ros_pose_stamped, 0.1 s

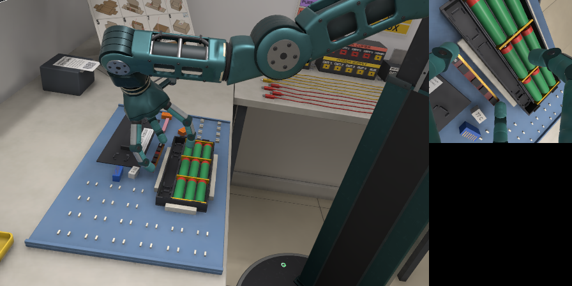R 413 -307 877, -35 35 -87, 31 92 25, 97, tips 0 -62 152, 40 23 153, -54 31 153. Base. Camera 769 194 1296, -59 -60 -54, -77 62 14
pose: {position: {x: 0.4130, y: -0.3074, z: 0.8775}, orientation: {x: -0.129, y: -0.958, z: -0.156, w: 0.202}}
gripper: {position: 0.0970}
thumb: {thumb_x: 0.0000, thumb_y: -0.0622, thumb_z: 0.1525}
index: {index_x: 0.0397, index_y: 0.0229, index_z: 0.1527}
middle: {middle_x: -0.0540, middle_y: 0.0312, middle_z: 0.1525}
base: {forward: 0.0000, left: 0.0000, turn_left: 0.000}

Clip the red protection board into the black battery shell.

pose: {position: {x: 0.4317, y: -0.3092, z: 0.8942}, orientation: {x: -0.169, y: -0.963, z: -0.151, w: 0.146}}
gripper: {position: 0.0825}
thumb: {thumb_x: 0.0000, thumb_y: -0.0515, thumb_z: 0.1525}
index: {index_x: 0.0393, index_y: 0.0230, index_z: 0.1526}
middle: {middle_x: -0.0393, middle_y: 0.0229, middle_z: 0.1522}
base: {forward: 0.0001, left: 0.0000, turn_left: 0.000}
